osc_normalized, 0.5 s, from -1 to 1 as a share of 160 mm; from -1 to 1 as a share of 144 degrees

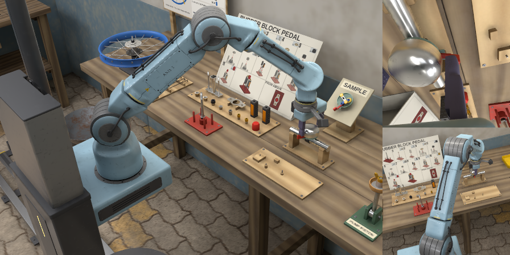R 537 -337 915, 0 0 -100, -100 7 0, 70. Camera -431 -1065 1768, 49 66 -57, 77 -63 -7

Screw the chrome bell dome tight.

[0.049, -0.069, -0.006, 0.000, -0.001, 0.162, -0.48]
